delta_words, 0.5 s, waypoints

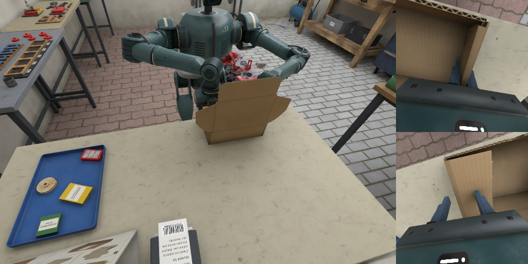R 48 524 576, 0 100 0, 98 0 21, 57. L 267 595 624, 0 100 -1, 98 0 22, 9. Base. Camera 618, 1 73 68, 100 -1 0

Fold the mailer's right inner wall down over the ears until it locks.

R left 1 down 61 near 1 tipaway 0 close 23 L left 1 down 6 away 1 tipaway 0 close 2 B500500500
